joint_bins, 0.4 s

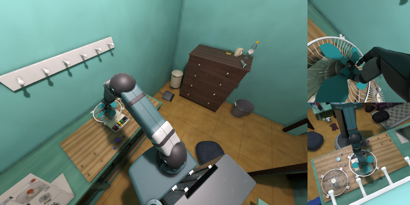R joints -14 48 94 -1 -8, 688 166 947, 8 -7 -99, 93 35 5, 19, tips 15 23 124, 15 71 126, 6 43 73. Torso joints 718. Base. Camera 5 132 1666, 54 -35 -77, -54 -84 0

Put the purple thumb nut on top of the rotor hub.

128 124 129 131 128 50 128 128 128 128 128 128 128 128 128 128 128 128 128
